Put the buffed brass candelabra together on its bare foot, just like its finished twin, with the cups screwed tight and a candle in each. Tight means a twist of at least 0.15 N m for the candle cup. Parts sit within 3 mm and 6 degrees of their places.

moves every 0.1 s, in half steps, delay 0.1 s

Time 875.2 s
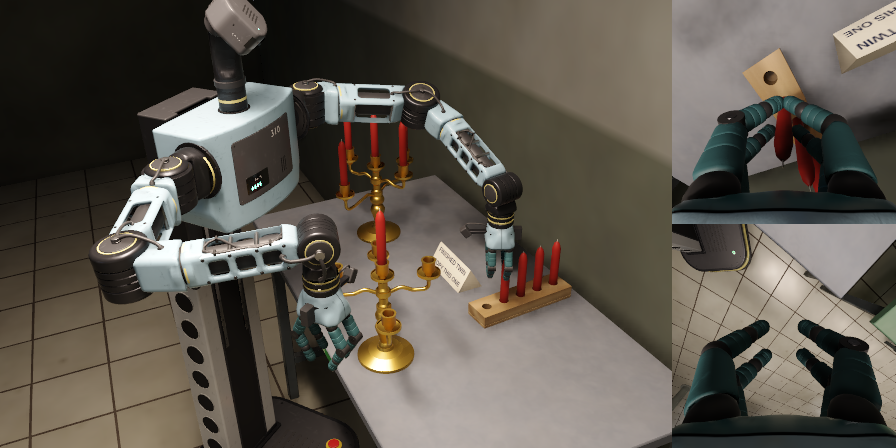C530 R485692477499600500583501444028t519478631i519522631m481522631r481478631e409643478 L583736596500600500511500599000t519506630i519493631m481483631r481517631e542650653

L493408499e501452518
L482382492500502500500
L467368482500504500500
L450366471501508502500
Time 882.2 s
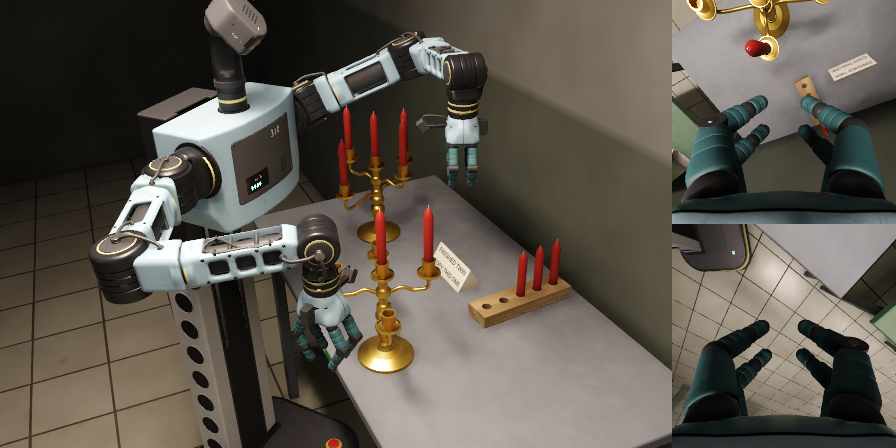C530 R485692477500600500583500444028t519478631i519522631m481522631r481478631e409643478 L561660574499600498504502600033t519525631i519475631m481475631r481525631e537618647

L635506574501462497500
L624508580501462497500
L609516582502464499500
L586540574504466498500
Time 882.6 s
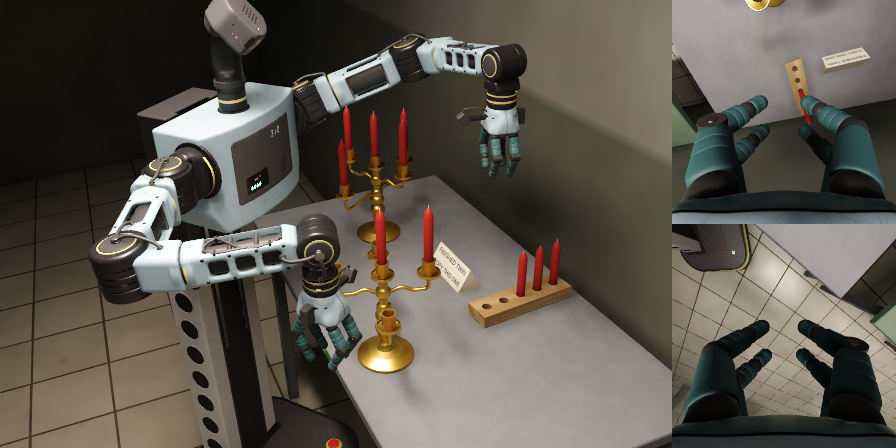C530 R485692477500600500583500444028t519478631i519522631m481522631r481478631e408643478 L581661584499600498484502599033t519525631i519475631m481475631r481525631e538620648

L566570562504468498500
L548604546503466496500e511540517
L536628537501464497500e512546518
L526642527501462497500e512552514
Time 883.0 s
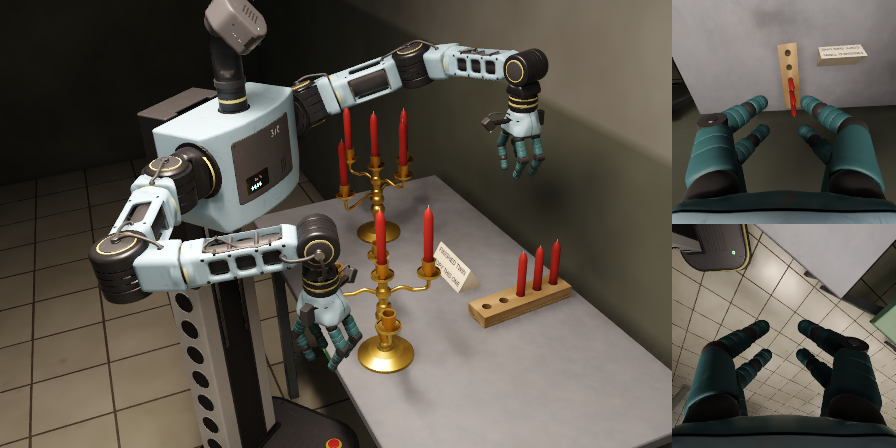C530 R485692477500600500583500444028t519478631i519522631m481522631r481478631e408643478 L592671593500600499467500594033t519525631i519475631m481475631r481525631e540626650

L516650521500462500500e511554508
L510652515500462500500
L506654511500462500500
L502650508499462498500
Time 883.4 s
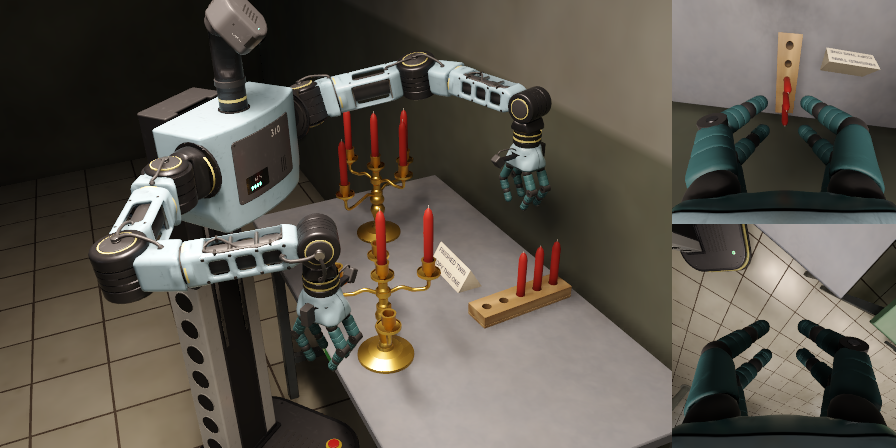C530 R485692478500600500583500444028t519478631i519522631m481522631r481478631e408643478 L595694596499600500449500586033t519525631i519475631m481475631r481525631e542634651

L501644506499464498500
L497622504499470498500
L496596502500476500500
L496560502
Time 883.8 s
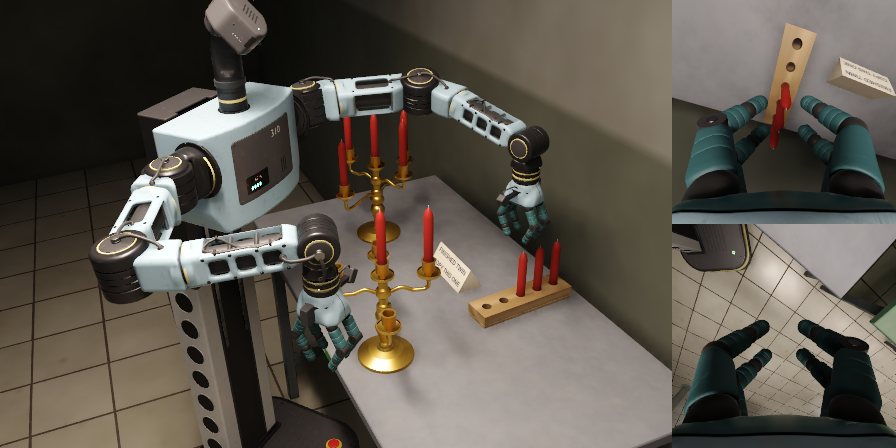C530 R485692477500600500583500444028t519478631i519522631m481522631r481478631e408643478 L596715597500600500434500575033t519525631i519475631m481475631r481525631e542643649

L498530501499492498500
hold
hold
L496500502
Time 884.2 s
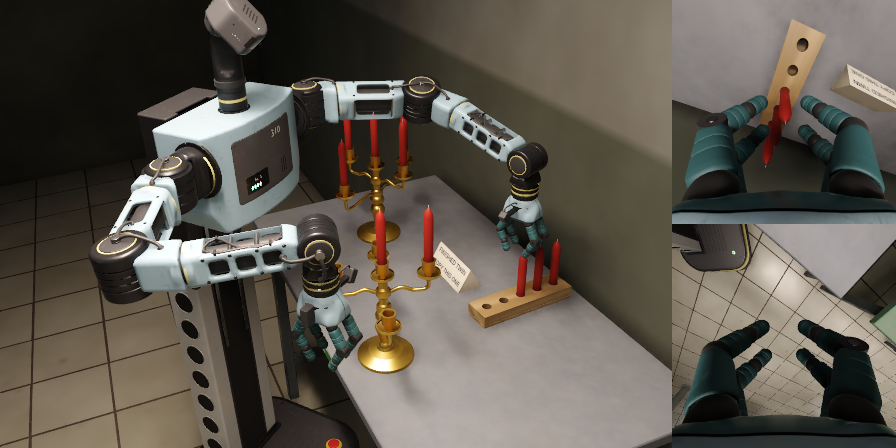C530 R485692477500600500583500444028t519478631i519522631m481522631r481478631e408643478 L596721597500600500430500572033t519525631i519475631m481475631r481525631e542645649

hold
hold
hold
L499512503
L499526503
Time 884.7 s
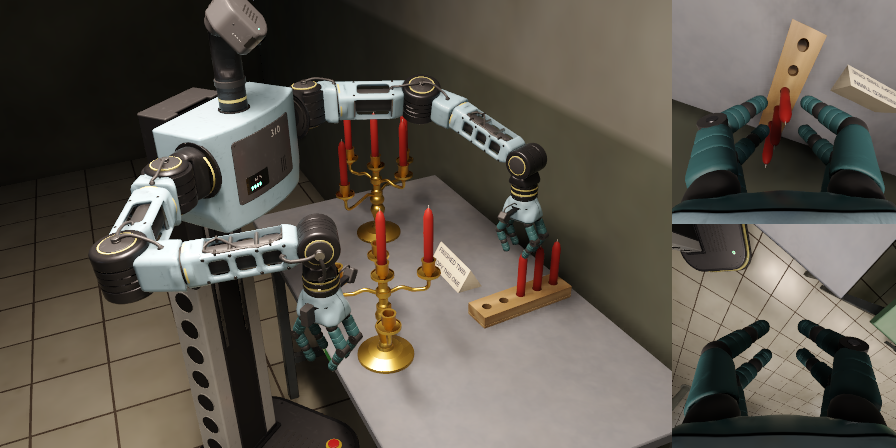C530 R485692477499600500583500444028t519478631i519522631m481522631r481478631e408643478 L596721597500600500430500572033t519525631i519475631m481475631r481525631e542645649

L499544503e500520479
L499556503e500526475
L499562503
L497562504
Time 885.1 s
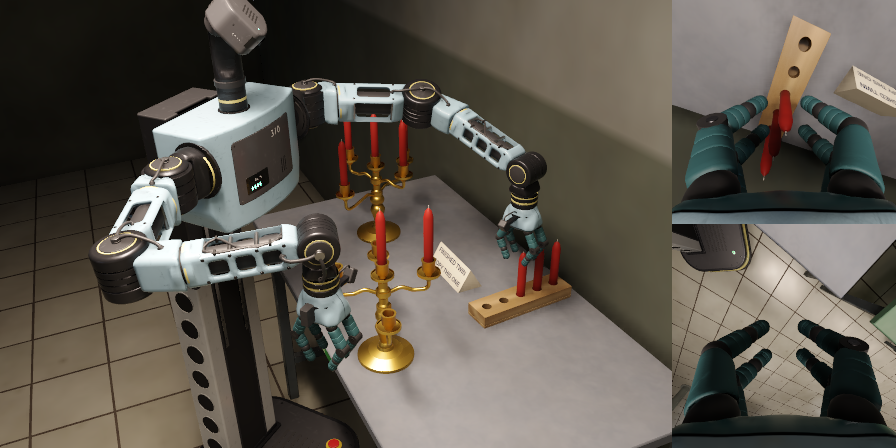C530 R485692477499600500583500444028t519478631i519522631m481522631r481478631e409643478 L596729597500600500430500572033t519525631i519475631m481475631r481525631e542648646

L496552502500500500500
L496542502
L496526502
hold
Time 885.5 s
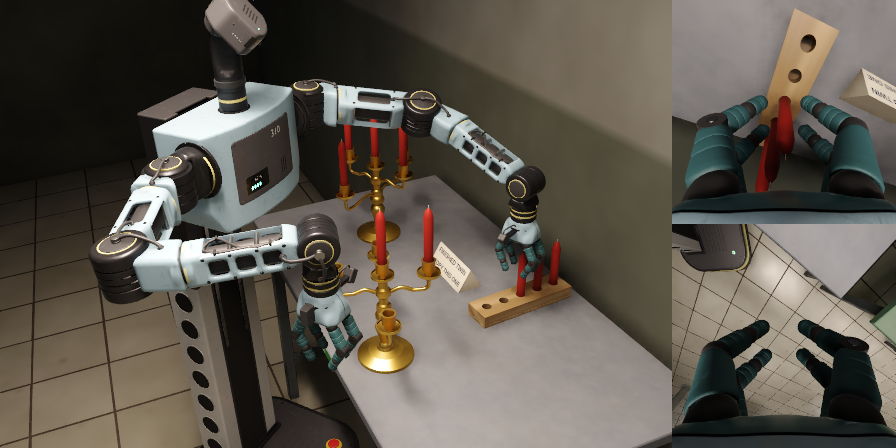C530 R485692477500600500583500444028t519478631i519522631m481522631r481478631e408643478 L596736597499600500430500572033t519525631i519475631m481475631r481525631e542653644

hold
hold
hold
Lt500494500i500505500m500505500r500495500
hold
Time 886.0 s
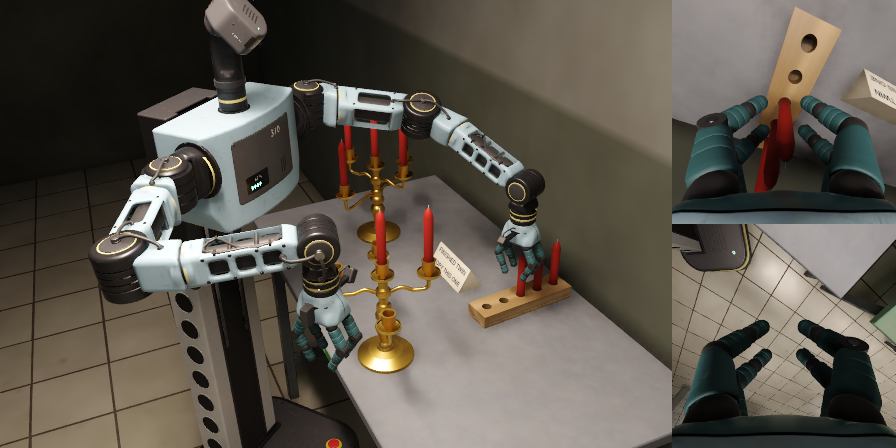C530 R485692477499600500583500444028t519478631i519522631m481522631r481478631e408643478 L596737597500600500430500572031t519523631i519476631m481476631r481524631e542653644

Lt500494500i500505500m500505500r500495500
Lt500494500i500505500m500505500r500495500
Lt500494500i500505500m500505500r500495500
Lt500494500i500505500m500505500r500495500
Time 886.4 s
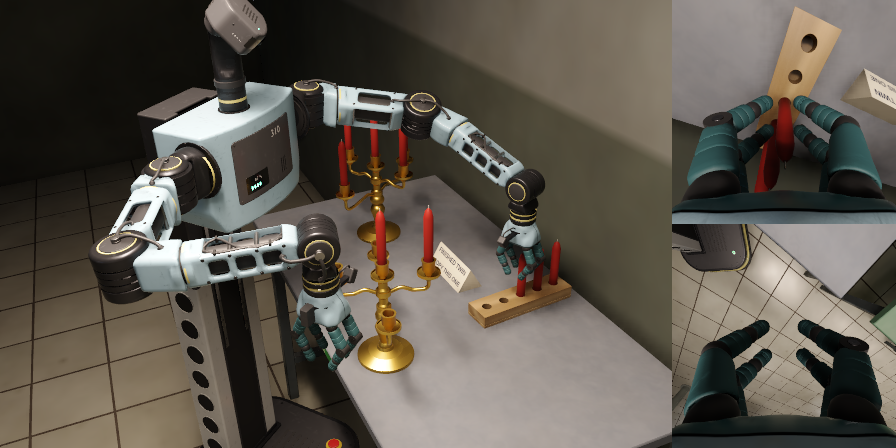C530 R485692477499600500583500444028t519478631i519522631m481522631r481478631e408643478 L596737597500600500430500572016t519515631i519482631m481482631r481518631e542653644

Lt500494500i500505500m500505500r500495500
Lt500494500i500505500m500500499r500500499
Lt500494500i500505500m500500499r500500499
Lt500495500i500505500
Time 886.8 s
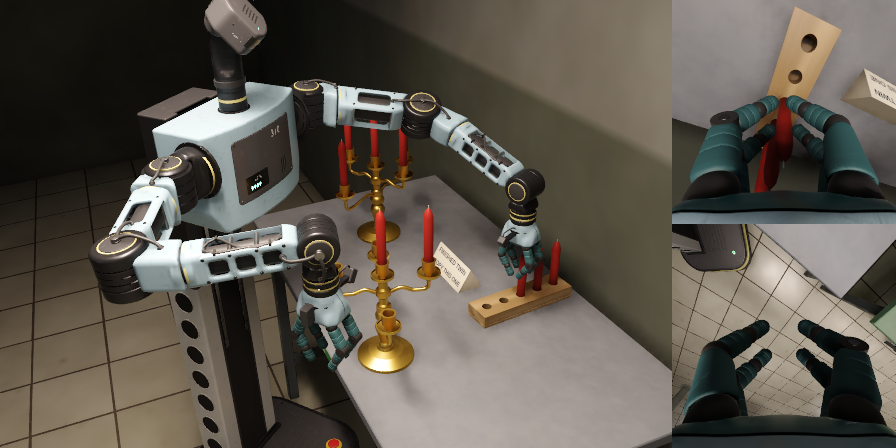C530 R485692477499600500583500444028t519478631i519522631m481522631r481478631e408643478 L596737597500600500430500572003t519508631i519488631m481483631r481518631e542653644

Li500505500
Li500505500m500500501
L496496502t500498499i500502499m500501500r500499500
L498480501t500494497i500507496m500508497r500492498
L496460502t500493497i500508496m500509497
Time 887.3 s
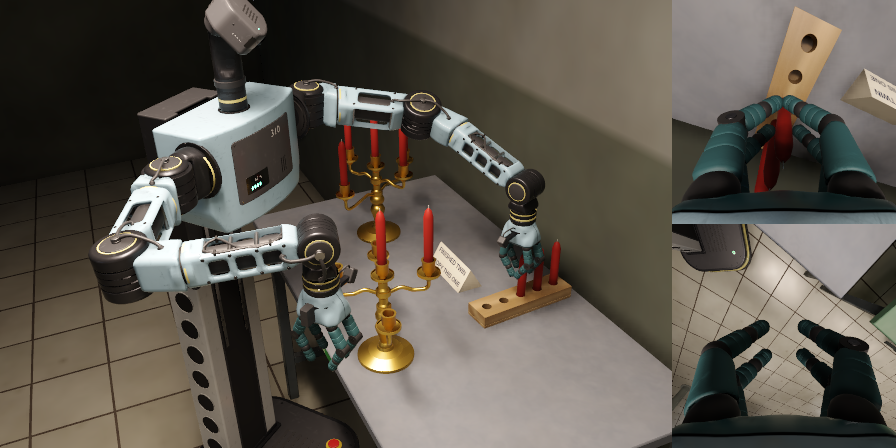C530 R485692477499600500583500444028t519478631i519522631m481522631r481478631e408643478 L596737597500600500430500572000t519505631i519492631m481482631r481518631e542653644

L496424500500506500500t500496499i500504498m500504499r500496499
L489392501500516500500t500497499m500504499e504442532
L478370501500536500500e502432540
L462360501500556500500e499428548
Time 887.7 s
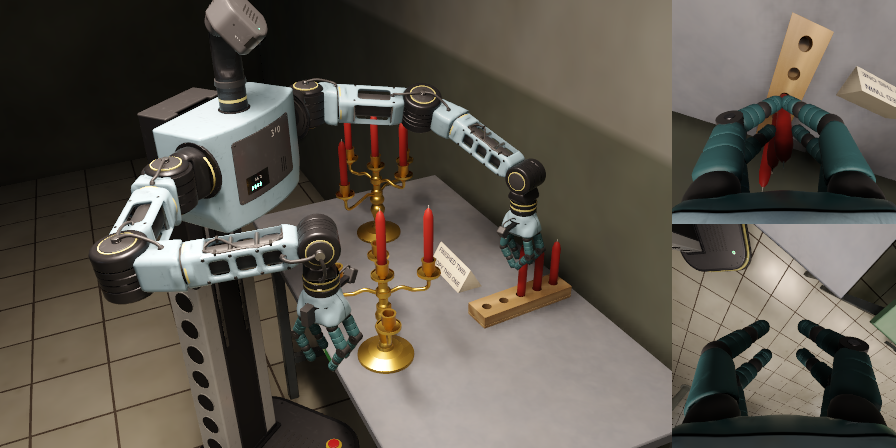C530 R485692477499600500583501444028t519478631i519522631m481522631r481478631e408643478 L595726597500600500433500575000t519504631i519491631m481483631r481517631e542645649

L441364501501570502500t500498498e493430554
L424370499501578502500i500504498
L405380497501580502500
L393388497501582502500
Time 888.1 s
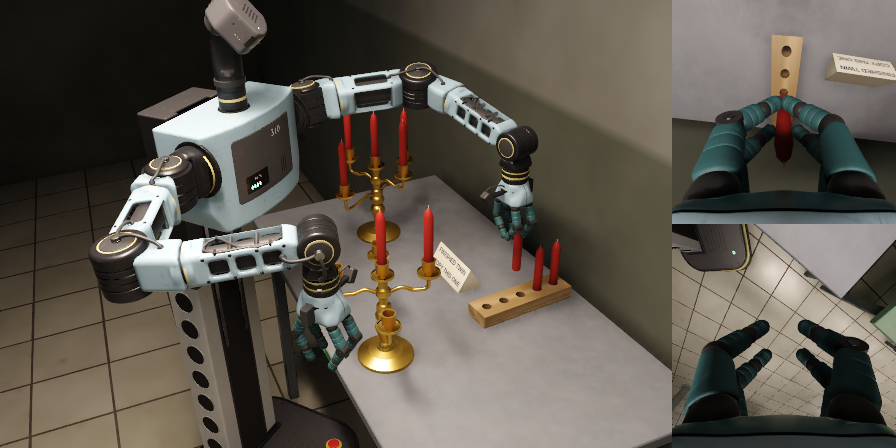C530 R485692477499600500583501444028t519478631i519522631m481522631r481478631e408643478 L587706597501600500463501593000t519504630i519492631m481483631r481517631e541635659

L383398496501582502500
L377406497503582501500
L370416496503582501500
L366424496503582501500e484470529
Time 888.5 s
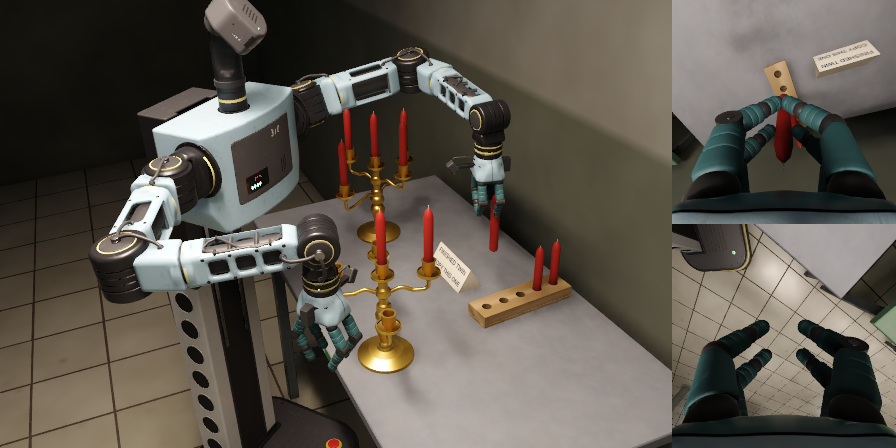C530 R485692478499600500583501444028t519478631i519522631m481522631r481478631e409643478 L570690596501600500505500600000t519504630i519492631m481483631r481517631e538630667

L363430496502582504500
L360434495502582504500
L358438491502582504500t500498499
L357438490502582504500
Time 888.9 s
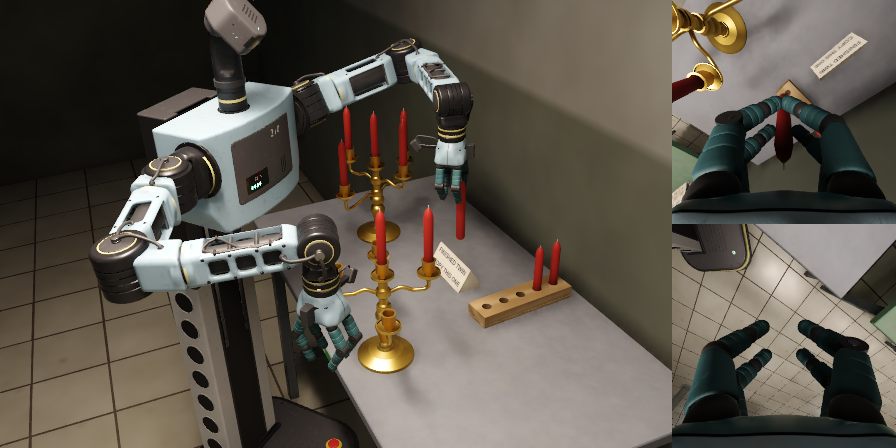C530 R485692477499600500583501444028t519478631i519522631m481522631r481478631e409643478 L549679594501600500546500589000t519504630i519492631m481483631r481517631e536626670

L358440487501582502500
L356442483501582502500e499464469
L357446476501582502500e500458454
L357450469502582504500e500452438
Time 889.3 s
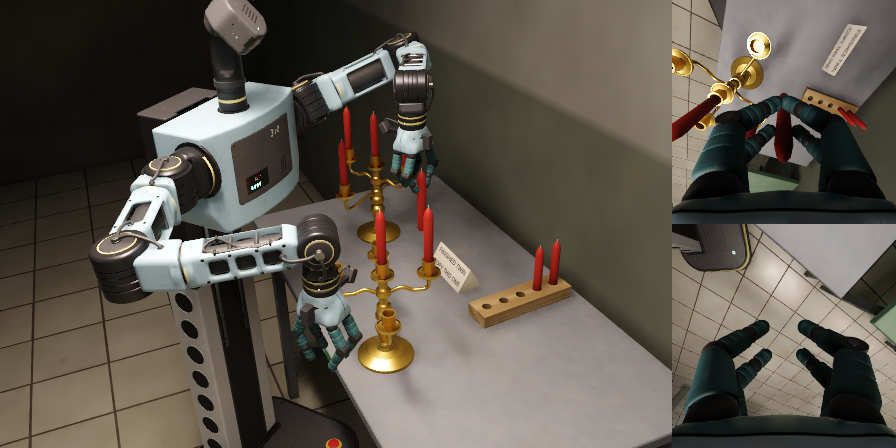C530 R485692477499600500583501444028t519478631i519522631m481522631r481478631e409643478 L528670592502600500579499562000t519505630i519492630m481483631r481517631e536621667

L359456459502582504500
L364462447502582504500
L374474428501582502500
L386488410499582503500e490472362
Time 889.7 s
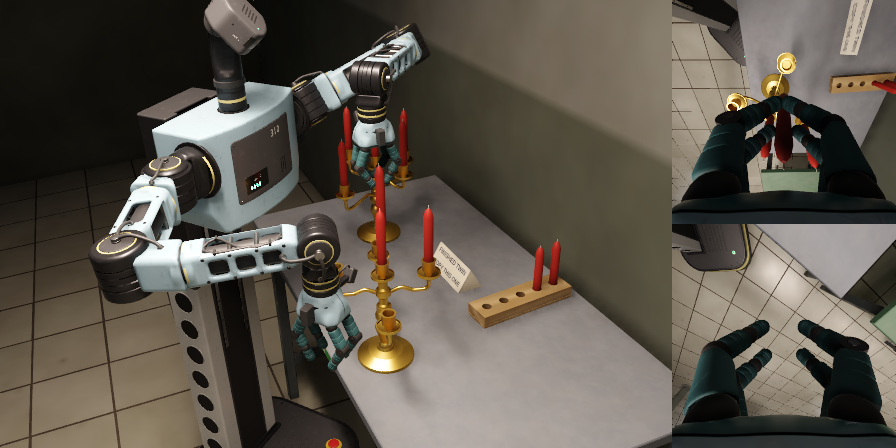C530 R485692477499600500583501444028t519478631i519522631m481522631r481478631e409643478 L507664585501600500597498523000t519505630i519492630m481483631r481517631e536614653

L400510397499580503500i500503498e486486355
L414530397499574503500e481500362
L435544419499556503500i500503499
L457548446497536504500
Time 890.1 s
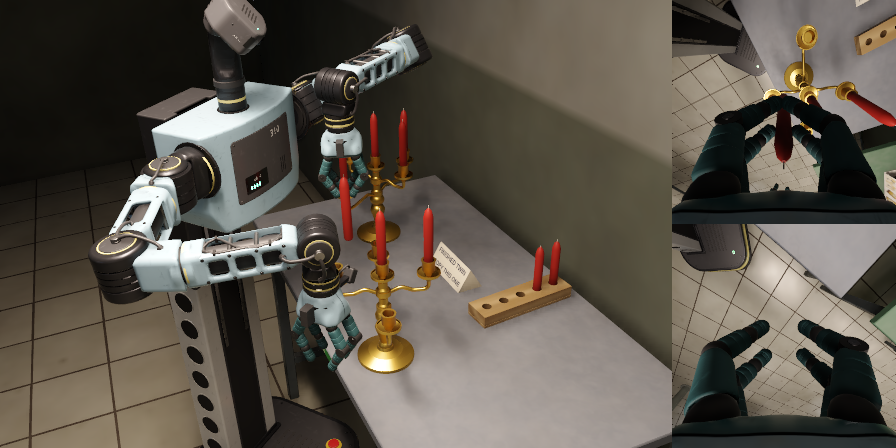C530 R485692477499600500583500444028t519478631i519522631m481522631r481478631e409643478 L493665570501600501599499483000t519505630i519491630m481483631r481517631e533612632

L477536474496518502500
L489522492
hold
hold
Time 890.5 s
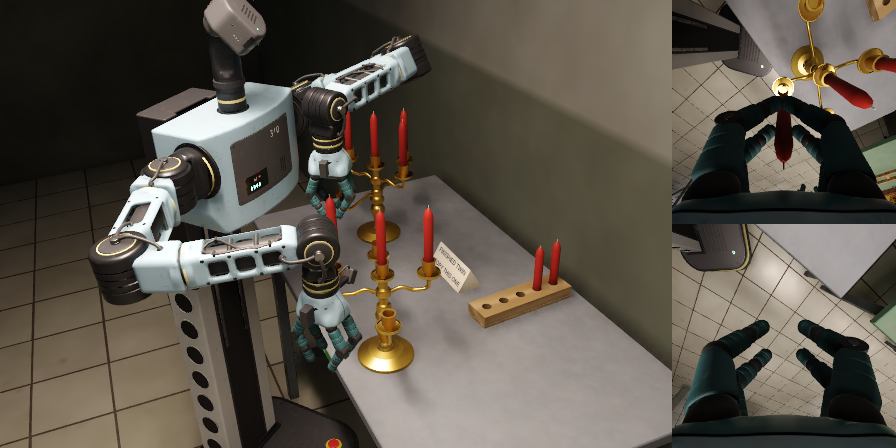C530 R485692477499600500583500444028t519478631i519522631m481522631r481478631e409643478 L489671565500600500596500472000t519504630i519491630m481483631r481517631e533614627

hold
hold
hold
hold
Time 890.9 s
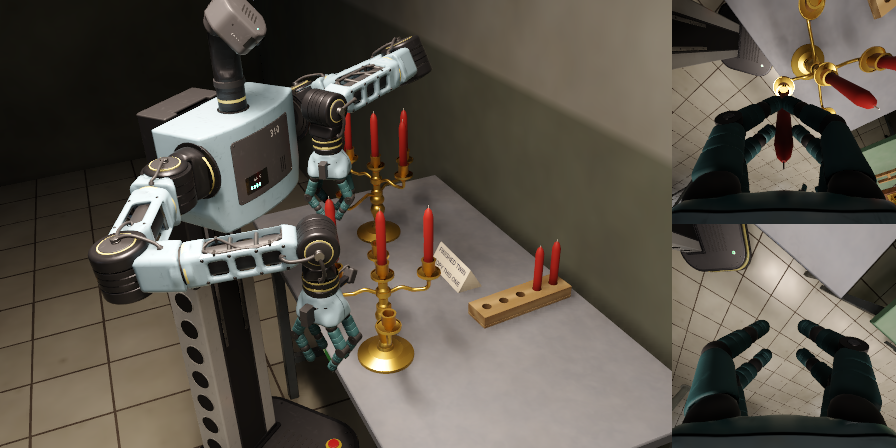C530 R485692477500600500583500444028t519478631i519522631m481522631r481478631e409643478 L489671565500600500596500472000t519504630i519491630m481483631r481517631e533614627

L500504509
L501510511498500501500
L501520511
L502530508
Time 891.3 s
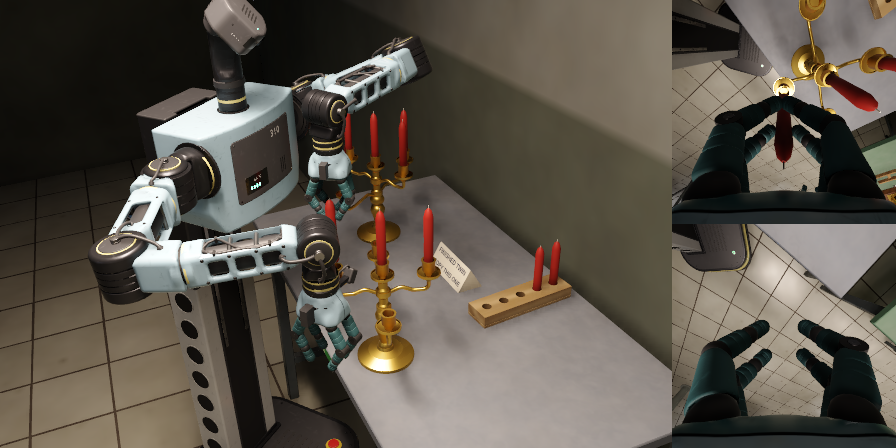C530 R485692477500600500583500444028t519478631i519522631m481522631r481478631e409643478 L489672566500600500596500472000t519504630i519491630m481483631r481517631e533615628

L501532506
L500530504
L499528503
L499526503
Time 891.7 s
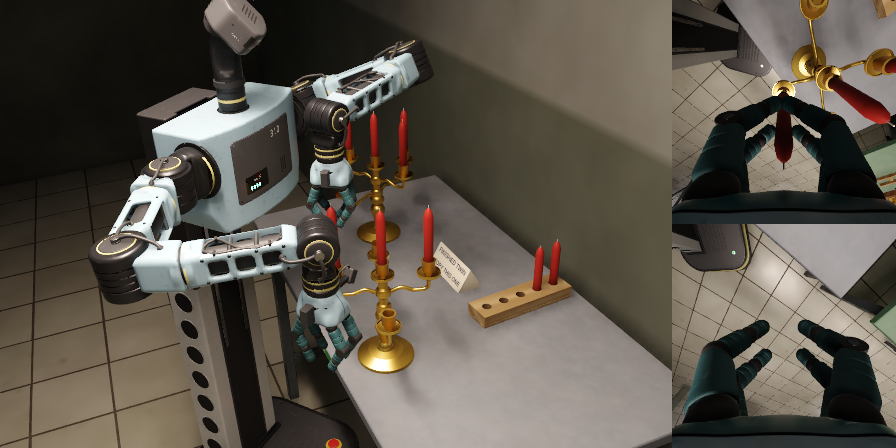C530 R485692477500600500583500444028t519478631i519522631m481522631r481478631e409643478 L489677566500600499596500472000t519504630i519491630m481483631r481517631e534617628

L497526504
L498524505
hold
hold
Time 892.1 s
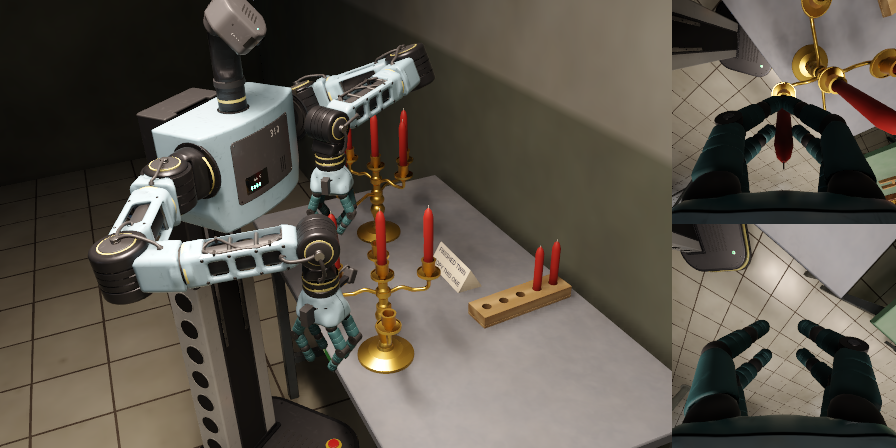C530 R485692477500600500583500444028t519478631i519522631m481522631r481478631e409643478 L489681566500600500596500472000t519504630i519491630m481483631r481517631e535619627

L499502503
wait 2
Lt500500499i500501499m500503499r500497499
Lt500509501i500494500m500498499r500502499
Lt500518501i500485501m500493500r500507500
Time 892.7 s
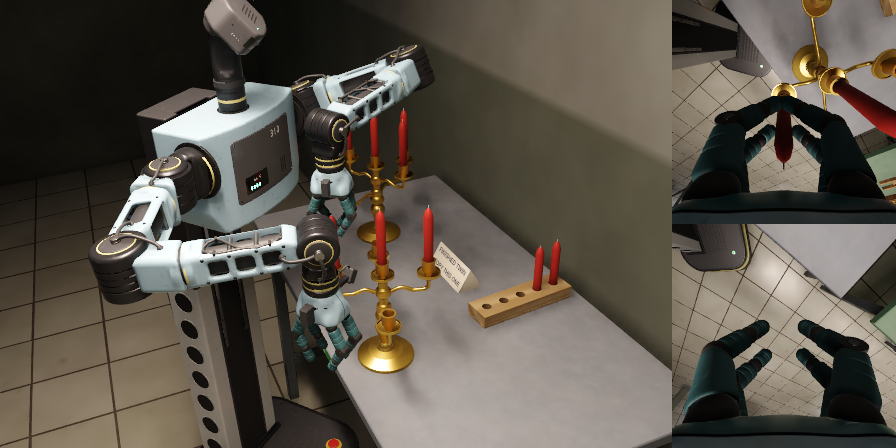C530 R485692477500600500583500444028t519478631i519522631m481522631r481478631e409643478 L489681566500600499596500472000t519505630i519491630m481483631r481517631e535619627

Lt500519501i500484501m500492500r500508500
hold
hold
hold
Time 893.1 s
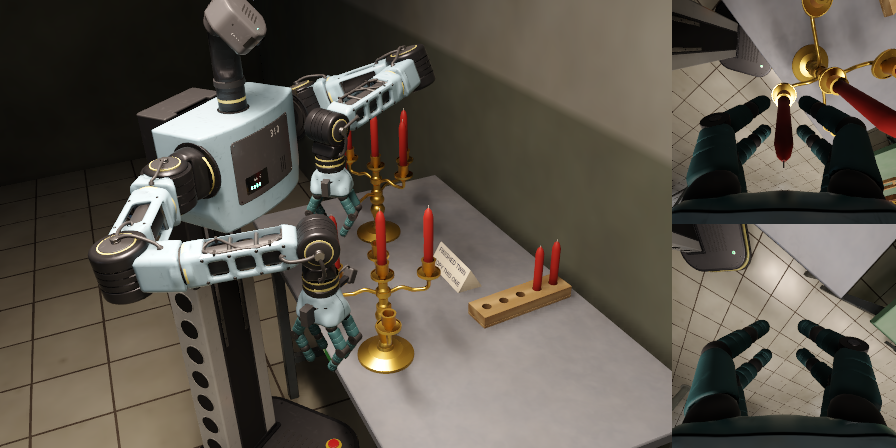C530 R485692477500600500583500444028t519478631i519522631m481522631r481478631e409643478 L489681566500600499596500472033t519525631i519476631m481476631r481524631e535619627

Lt500499500
Lt500499500
hold
hold
L499480503e497488504
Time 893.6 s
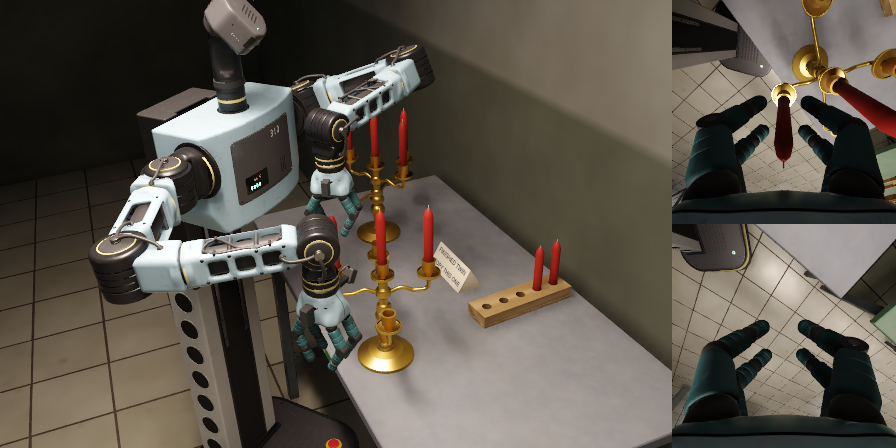C530 R485692477500600500583500444028t519478631i519522631m481522631r481478631e409643478 L489681566500600499596500472034t519525631i519474631m481475631r481525631e535619627

L499456503e495480507
L501422502e491468512
L504400507e489464517
L517400518500490500500e493464533
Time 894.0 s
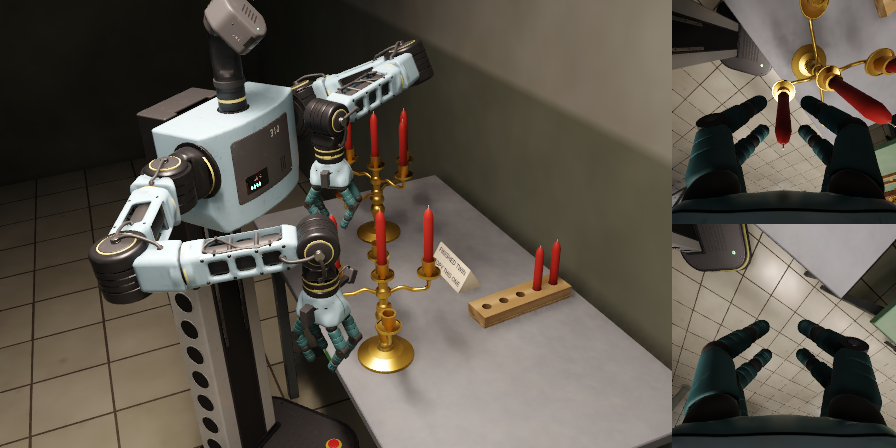C530 R485692477500600500583501444028t519478631i519522631m481522631r481478631e409643478 L489672566500600499596500472034t519525631i519474631m481475631r481525631e534615629

L534414536500476500500e499474553
L561444560501458502500e510488584
L586472581501444502500e516504612
L601496597501434502500
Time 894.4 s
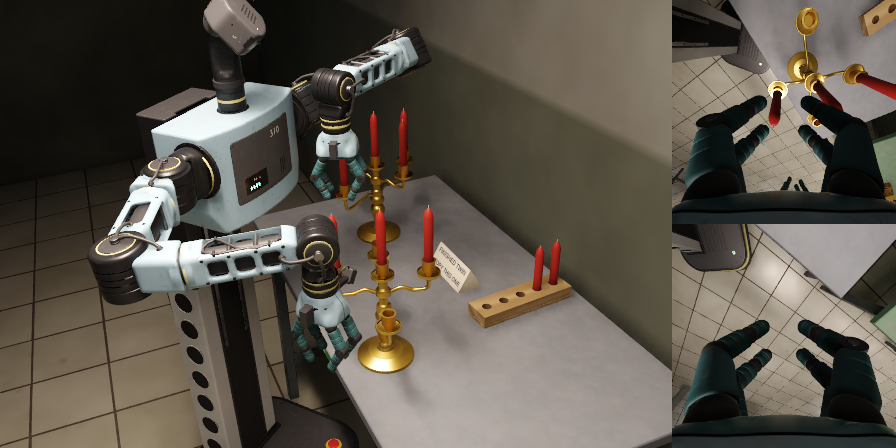C530 R485692477500600500583501444028t519478631i519522631m481522631r481478631e409643478 L496662572499600499599500488034t519525631i519474631m481475631r481525631e535612640

L611508606502428499500
L613516609502424499500
L614518608504424498500
L612520607504424498500e482544629
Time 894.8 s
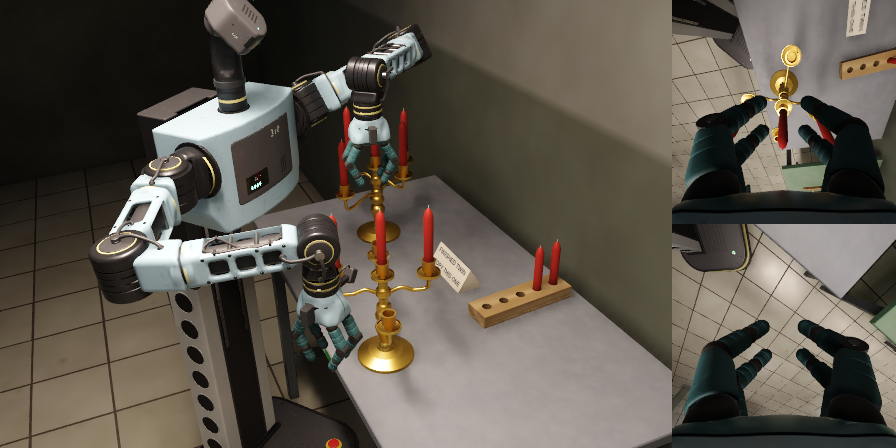C530 R485692477500600500583500444028t519478631i519522631m481522631r481478631e409643478 L514663588500600498596501526034t519525631i519474631m481475631r481525631e536618662

L607520603502428499500i500501500e475546616
L589516588502438499500e473536592
L570512569502452499500
L543508545504468498500
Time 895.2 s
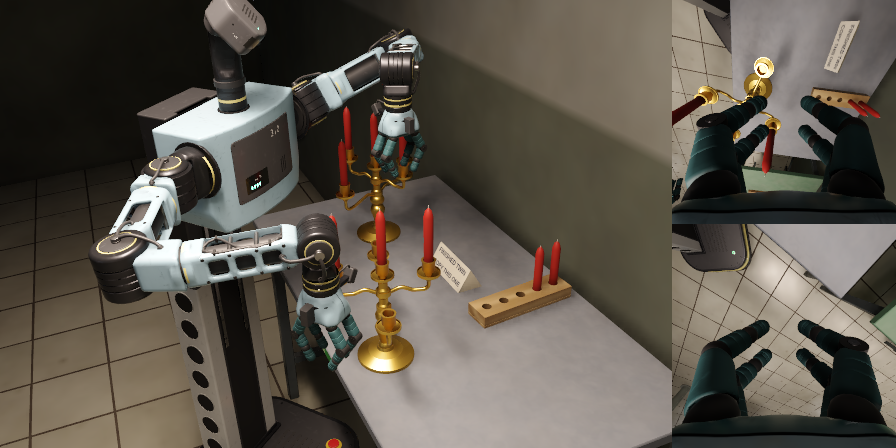C530 R485692478500600500583500444028t519478631i519522631m481522631r481478631e409643478 L529666602500600498582501557033t519525631i519475631m481475631r481525631e532624678

hold
L508502510
L502500504502498499500
hold
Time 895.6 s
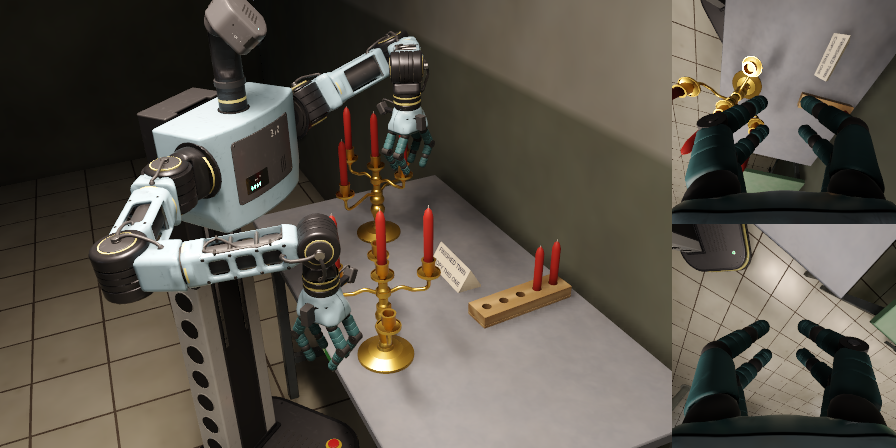C530 R485692477499600500583501444028t519478631i519522631m481522631r481478631e409643478 L532666604500600500578500563033t519525631i519475631m481475631r481525631e531625680

hold
B501500500
B507498500
L498500501 B519494500
B533490500
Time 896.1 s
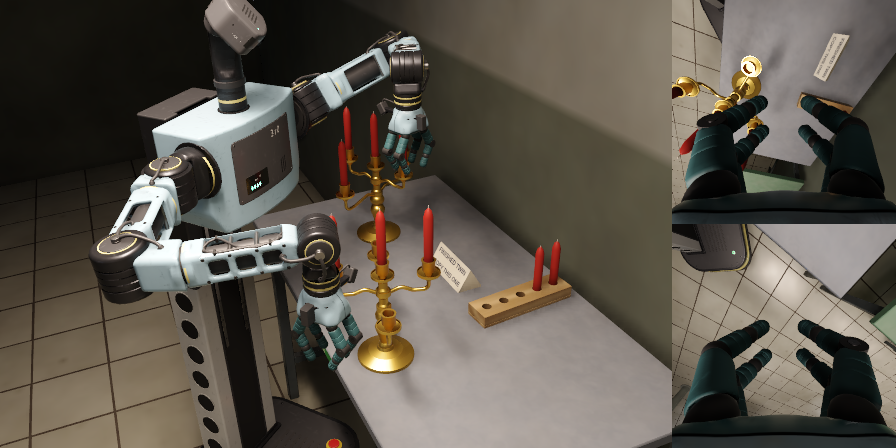C530 R486692477500600500583500444028t519478631i519522631m481522631r481478631e411643475 L532666604501600500578500563033t519525631i519475631m481475631r481525631e533625677

B542487500
B545486500
B541487500
B532490500
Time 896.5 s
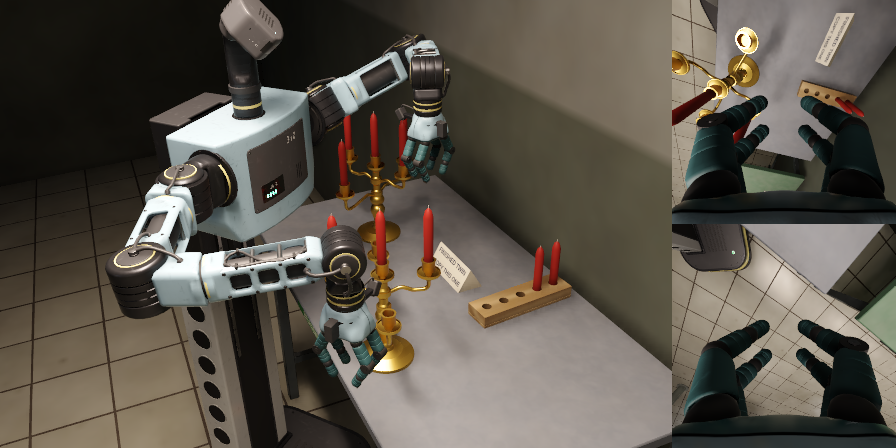C530 R499693462499600500583501444028t519478631i519522631m481522631r481478631e423643462 L545667589500600500578500563033t519525631i519475631m481475631r481525631e545625664

B519495500
hold
hold
hold
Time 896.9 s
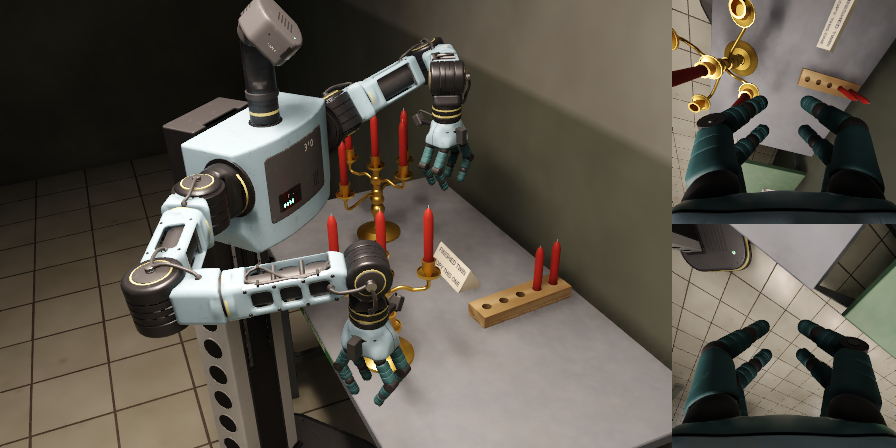C530 R503692458500600500583500444028t519478631i519522631m481522631r481478631e426643458 L549666585501600500578500563033t519525631i519475631m481475631r481525631e548625661

hold
hold
hold
hold
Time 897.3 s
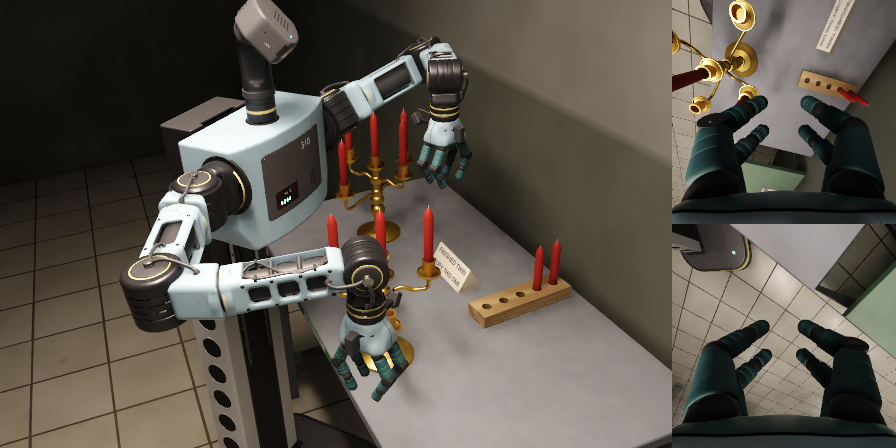C530 R503692458499600500583501444028t519478631i519522631m481522631r481478631e426643458 L549666585500600500578500563033t519525631i519475631m481475631r481525631e549625660

hold
L510506510500490500500
L533518514500478500500
L564534524500458500500
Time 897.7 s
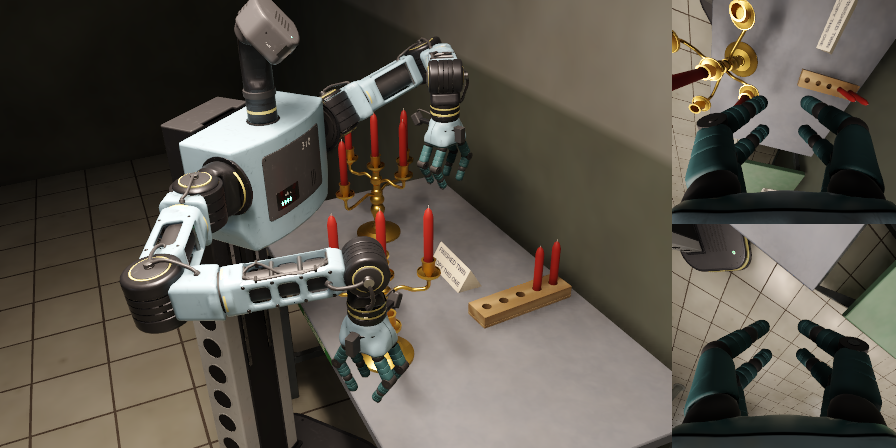C530 R502692458500600500583500444028t519478631i519522631m481522631r481478631e426643458 L550667586500600500576500565033t519525631i519475631m481475631r481525631e549626661

L590548535500442500500
L607558546500430500500
L618564552499422498500
L623568553501418497500
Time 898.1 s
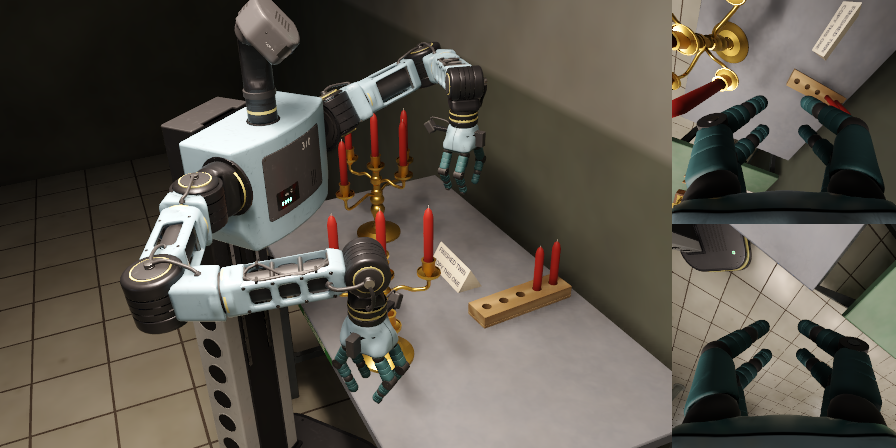C530 R503692458499600500583500444028t519478631i519522631m481522631r481478631e426643458 L563674590499600500554500584033t519525631i519475631m481475631r481525631e547631665

L625568552501416497500
L625568552501416497500e504514498
L625568552501416497500
R498500501 L625568552501418497500
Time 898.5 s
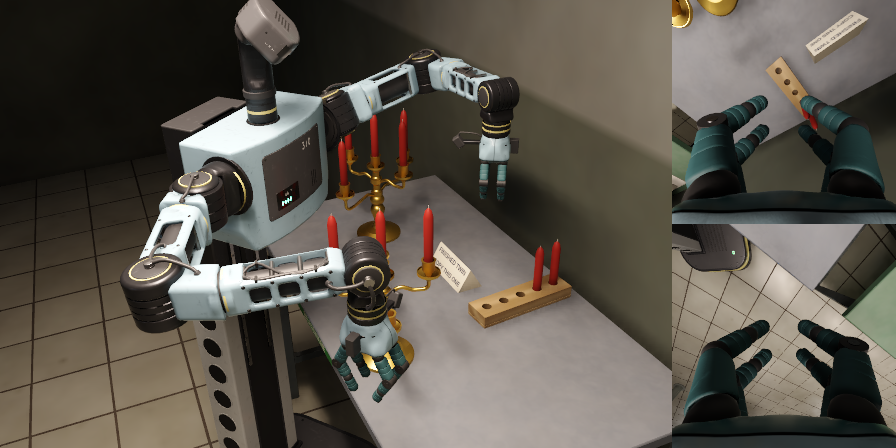C530 R503692458500600500583500444028t519478631i519522631m481522631r481478631e426643458 L582684598499600500514500599033t519525631i519475631m481475631r481525631e548634666

L625568552501418497500
L625570552501418497500
L624574551501416497500
L618578549501416497500
